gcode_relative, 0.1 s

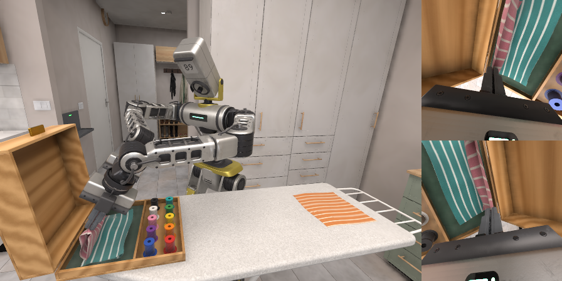R 573 51 978, 53 -18 -83, 67 -51 54, 2. L 659 164 978, 39 -38 -84, -67 51 -54, 2. Base. Camera 784 649 1310, -74 -62 -26, -65 76 2

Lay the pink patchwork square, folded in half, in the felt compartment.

T1 G91 G1 X-3.2 Y1.4 Z-2.6 A0.2 B0.0 C-0.1 S0.0
T2 G91 G1 X-3.1 Y2.1 Z-2.5 A0.0 B0.0 C0.0 S0.0
